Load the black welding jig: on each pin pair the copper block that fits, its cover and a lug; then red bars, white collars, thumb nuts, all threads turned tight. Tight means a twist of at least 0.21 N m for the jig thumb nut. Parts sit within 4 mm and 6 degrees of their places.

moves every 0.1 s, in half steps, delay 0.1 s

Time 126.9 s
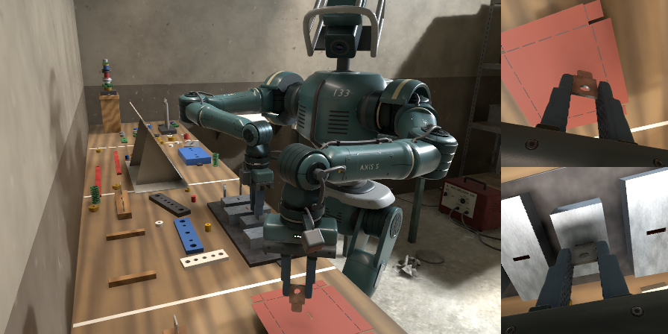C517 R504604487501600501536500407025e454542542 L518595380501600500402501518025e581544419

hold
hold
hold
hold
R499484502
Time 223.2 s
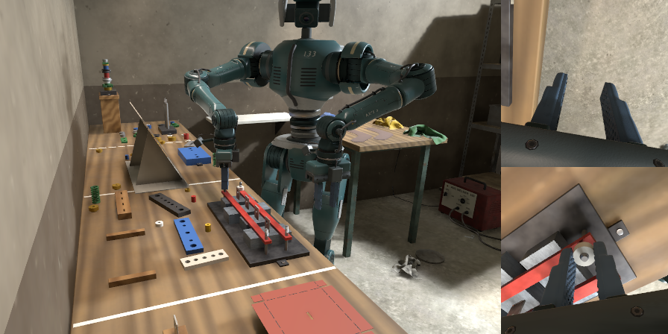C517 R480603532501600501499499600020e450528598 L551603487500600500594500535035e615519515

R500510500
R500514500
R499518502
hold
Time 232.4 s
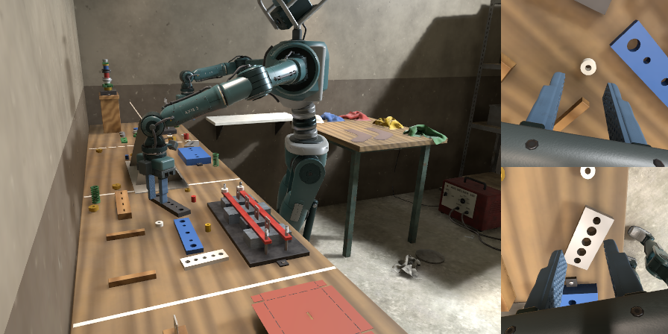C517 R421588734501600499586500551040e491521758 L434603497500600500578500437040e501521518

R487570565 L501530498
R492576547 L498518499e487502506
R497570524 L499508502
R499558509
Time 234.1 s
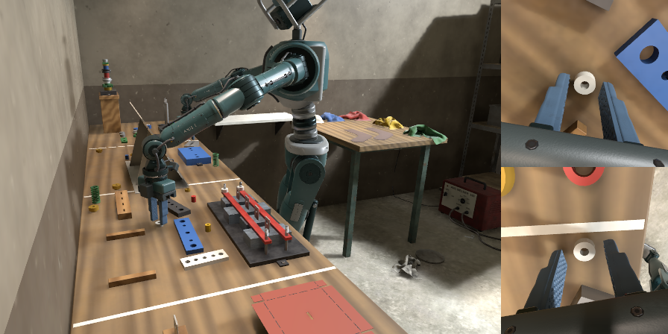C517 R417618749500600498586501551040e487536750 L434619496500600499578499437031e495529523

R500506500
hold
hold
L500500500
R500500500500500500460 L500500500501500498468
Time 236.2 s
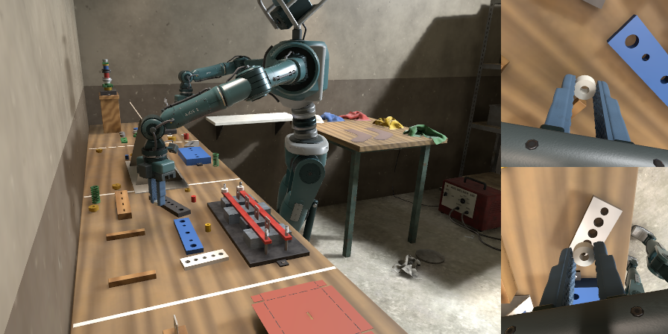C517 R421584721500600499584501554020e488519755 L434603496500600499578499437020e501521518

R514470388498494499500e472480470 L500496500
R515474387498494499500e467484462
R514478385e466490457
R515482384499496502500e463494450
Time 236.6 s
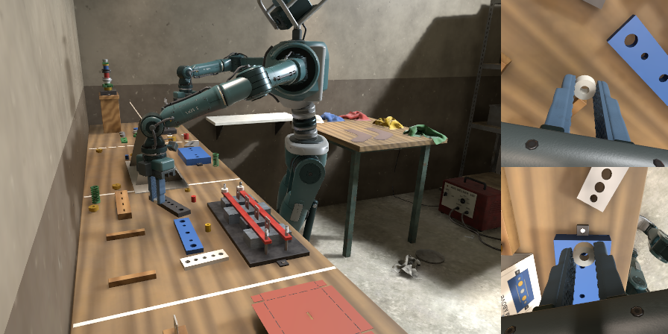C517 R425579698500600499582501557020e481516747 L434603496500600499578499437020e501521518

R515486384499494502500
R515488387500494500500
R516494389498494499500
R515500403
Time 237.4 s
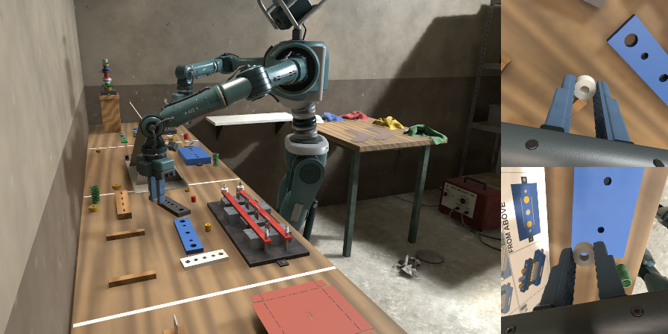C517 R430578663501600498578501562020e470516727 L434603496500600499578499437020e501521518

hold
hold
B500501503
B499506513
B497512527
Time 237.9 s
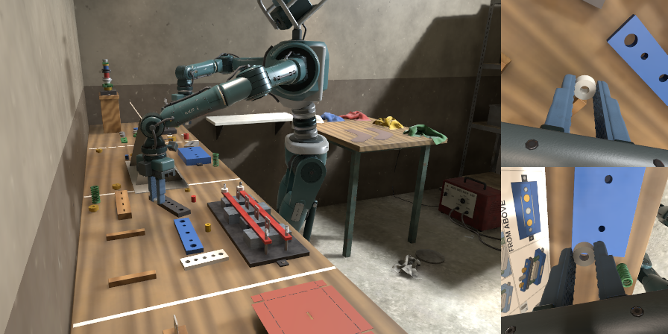C517 R430578663500600498578501562020e470517726 L434603496500600499578499437020e501521518

R500498496502500501500 B496518541
B495523553
B493527563
B492531570
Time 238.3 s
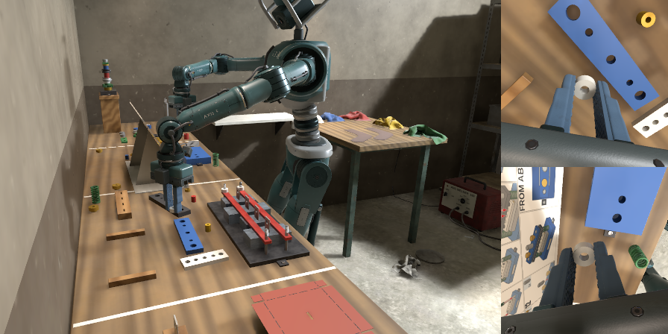C517 R430578643500600498571501570020e462517710 L452603477500600499584499446020e516521506

B491533575
B491534578
B491533577
B492531573
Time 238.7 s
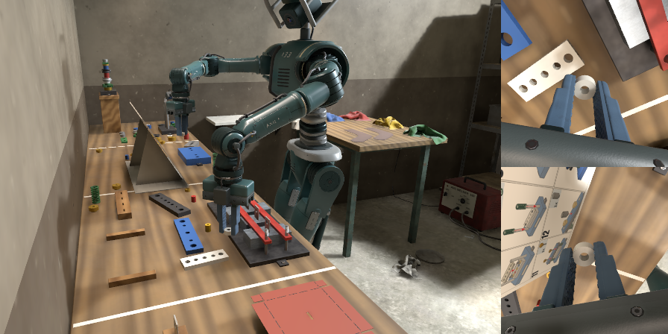C517 R437578598501600499552501585020e452517667 L499603443501600499595499468020e559521485

B493528567
B494525558
B495521547
B496515534
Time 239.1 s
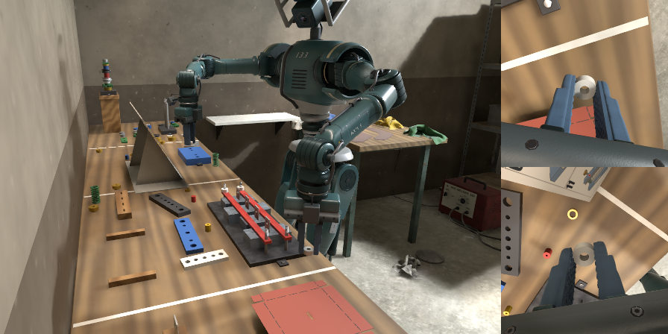C517 R449578569501600499537501593020e452516644 L536603426501600499599499484020e583521478

B498508520
R498500503498500499500 B500503509
B504503510
B508506520
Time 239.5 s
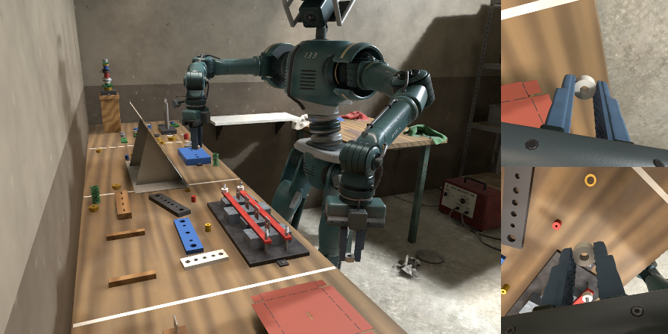C517 R455577557501600499530501595020e452517632 L552603421501600499600499491020e595521476

B513511535
B518516547
B522520558
B524523566
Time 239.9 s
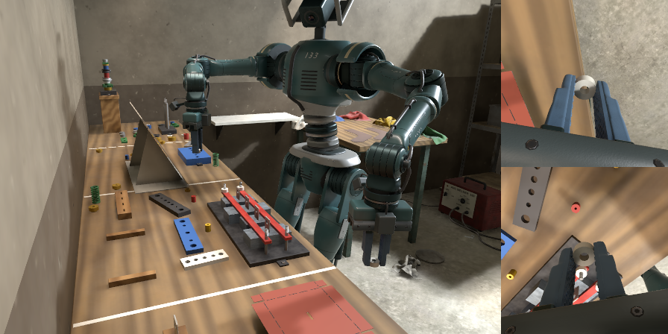C517 R458577542501600498522501598020e449517617 L566603415501600499600499500020e604521474

B526525573
B528526577
B529527580
B528527579
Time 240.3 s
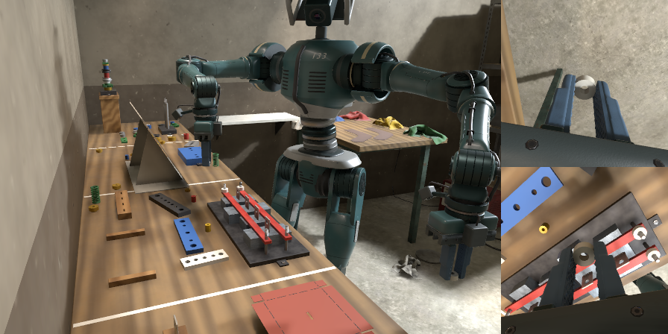C517 R470578507502600499502501600020e446517578 L602603404501600499598499520020e628521470

B527527577
B526525572
B524522566
B521519557
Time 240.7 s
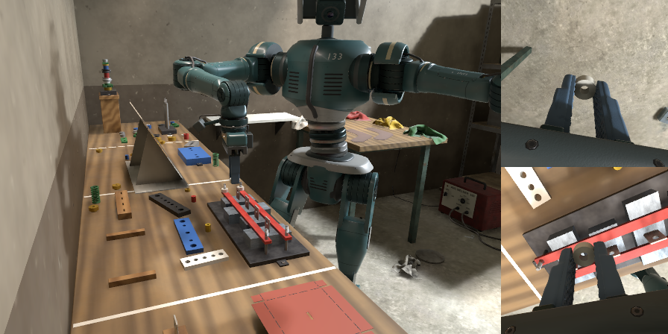C517 R492578472502600499479501598020e453517536 L644603401501600500591499541020e653521471

R499500502 B517515547
B513511535
B508507523
hold
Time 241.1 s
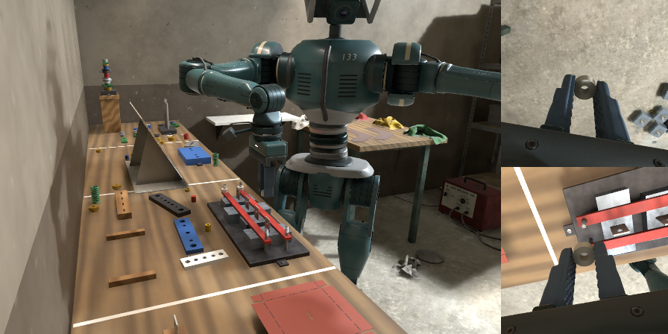C517 R511578452502600500465501594020e462517508 L671603405501600500584499555020e671521476

hold
hold
hold
hold
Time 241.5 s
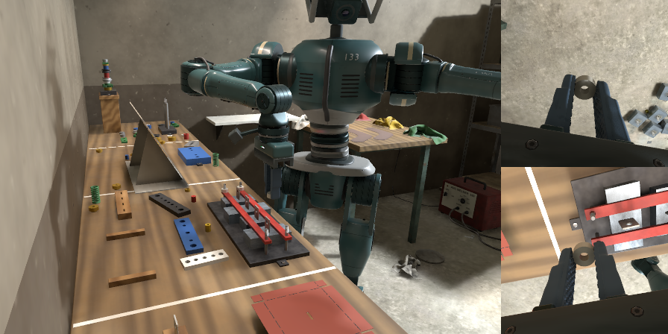C517 R511578451502600499464501593020e462517508 L672603405501600500583499555020e671521476

hold
hold
hold
R495520508
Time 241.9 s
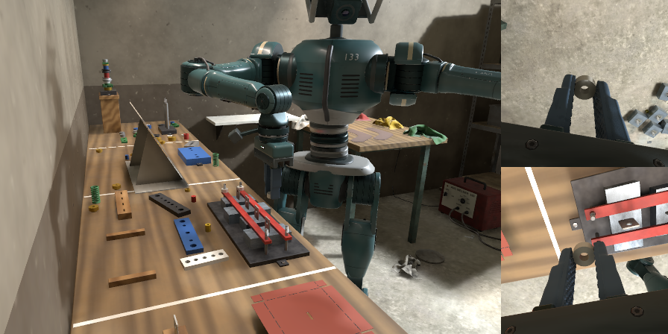C517 R511578451502600500464501593020e462517508 L672603405501600500583499555020e671521476

R489542514502500501500
R488564516
R491572511502500501500
R496572507
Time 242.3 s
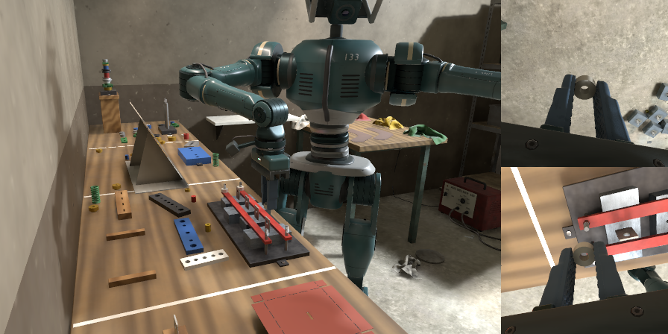C517 R510587454501600501464500593020e461520509 L672603405501600500583499555020e671521476

R499558502
R500534500
hold
hold
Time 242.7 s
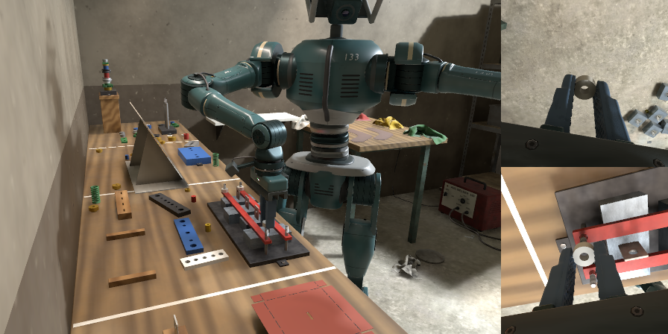C517 R509597454501600501464500593020e462526510 L672603405501600500583499555020e671521476

hold
R498502499
R498506499
R500510500
R500508500
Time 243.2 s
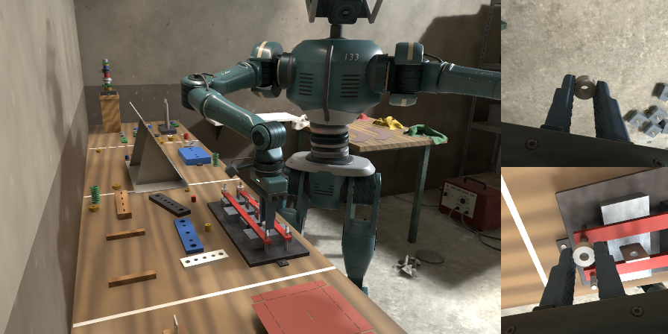C517 R509598454501600501464500593020e462527510 L672603405501600500583499555020e671521476

R500510500
R500510500
hold
hold
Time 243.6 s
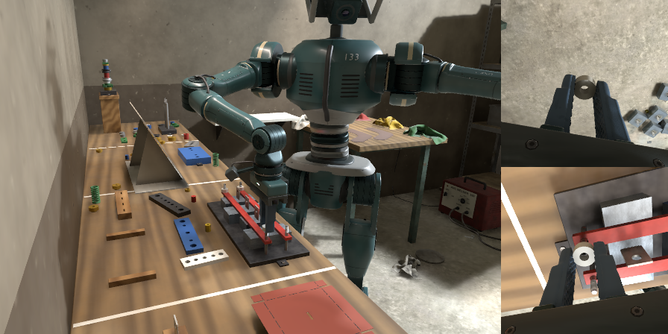C517 R509600454501600501464500593020e462528510 L672603405501600500583499555020e671521476

R500500500
hold
R500502500
R500510500
R500518500
R500520500
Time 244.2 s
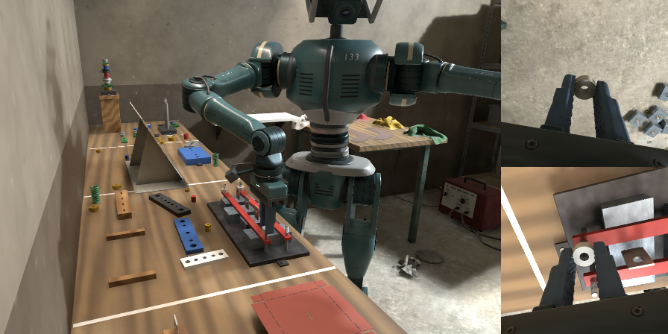C517 R509601454501600501464500593020e463528510 L672603405501600500583499555020e671521476

R500516500
R500510500
R500508500
R500508500
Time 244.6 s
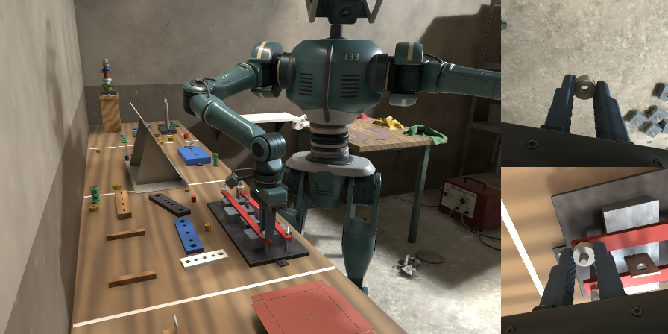C517 R509605454501600501464500593020e463530510 L672603405501600500583499555020e671521476

R500510500
hold
hold
hold
R500502500500500500530
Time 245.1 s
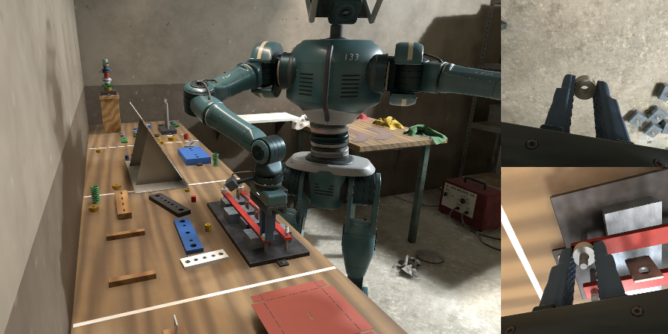C517 R509606454501600501464500593020e464531509 L672603405501600500583499555020e671521476

hold
hold
hold
hold
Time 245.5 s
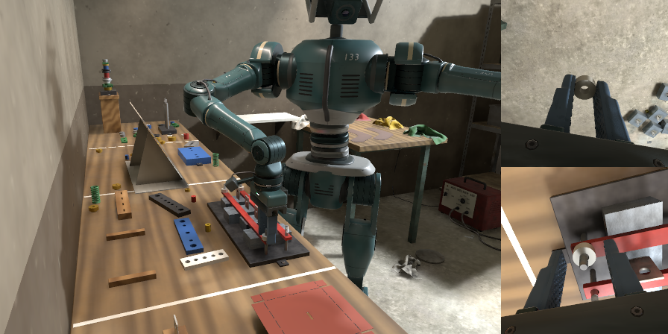C517 R509606454501600501464500593044e464531509 L672603405501600500583499555020e671521476

hold
R500484500 L491496504
R500456500 L475492510
R483446508500492500500 L456488517
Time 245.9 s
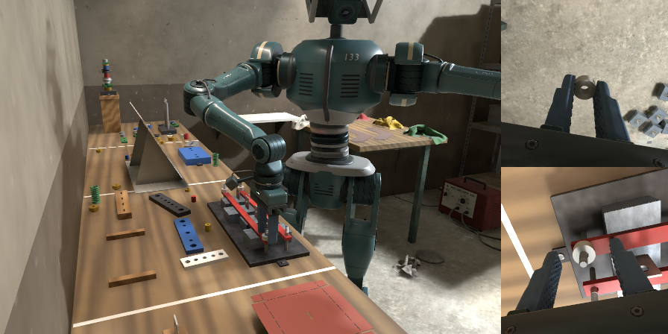C517 R509602454501600501464500593050e463529510 L670602406501600500583499555020e672520477

R457464527500476500500 L441488522
R435484539500466500500 L432490525
R427494544500462500500 L425492528
R427496544500460500500 L420492529
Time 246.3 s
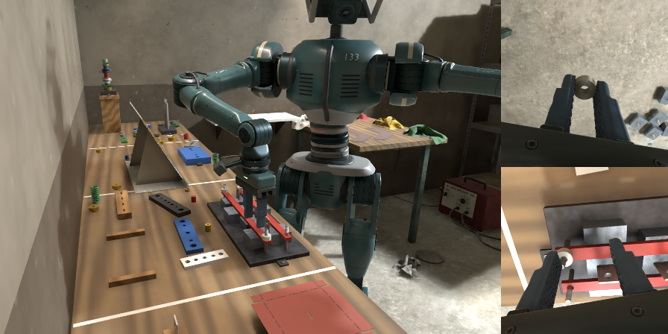C517 R500597459501600500449500586050e456526515 L658600410501600500583499555020e674519479

R430498543502460501500 L420494529
R430500543502460501500 L420496529e496494495
R430500543502460501500 L420496529e492492490
R429500545500462500500 L420496529e486496484
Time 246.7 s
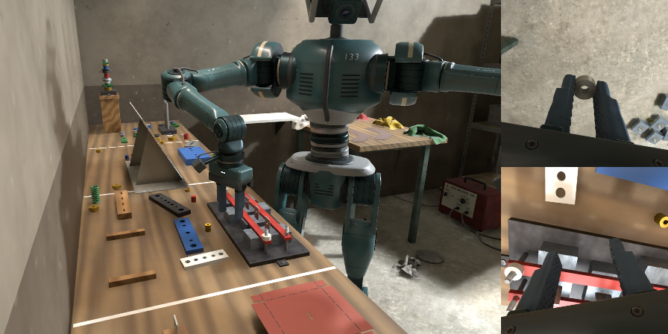C517 R485597468501600501426500568050e445524527 L642599416501600500583499555020e674518479

R429502545500462500500 L419496531e485498483
R429502545500460500500 L420496529501500498500
R430502543502460501500 L420498529
R430502543502460501500 L420498529
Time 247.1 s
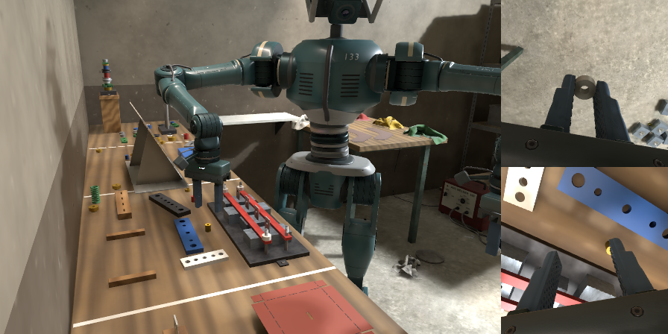C517 R470597477501600500410501544050e438522540 L624598422502600500583499555020e671517476

R430502543502460501500 L421498530
R429502545500460500500 L420498529
R429502545500462500500 L420498529e463496469
R429504545500462500500e489490555 L420498529
